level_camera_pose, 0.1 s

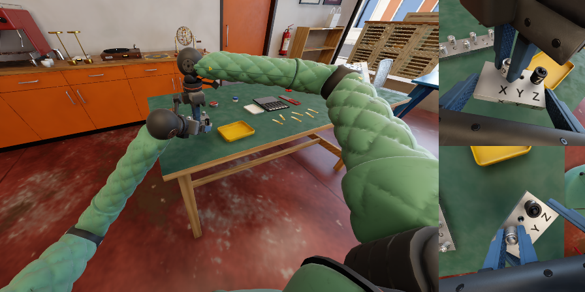R -95 322 557, 0 100 0, 45 0 -89, 18. L -93 339 527, 30 53 79, 93 0 -36, 100. Camera 1301, 0 65 76, 100 0 0
R476581389500600500545500411018 L477585382530553579593500464100

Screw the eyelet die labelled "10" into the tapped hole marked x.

R476580389500600501568500427033 L477584382531553579593500464090
